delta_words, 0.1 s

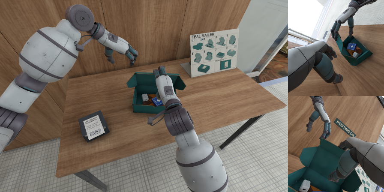R 68 442 486, -12 59 80, -8 -81 59, 98, tips 21 0 153, 30 119 154, 6 117 154. L -112 370 578, 1 92 38, -100 -1 4, 77, tips 21 -9 153, 30 -106 155, 5 -107 155. Base. Head 2 48. Camera 1450, 0 74 67, 100 0 0

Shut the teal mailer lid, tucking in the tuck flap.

R down 24 away 7 tipnear 1 close 13t500500500i499492501m500499500 L away 1 close 1t500500500i500500500m500500500 B500500500
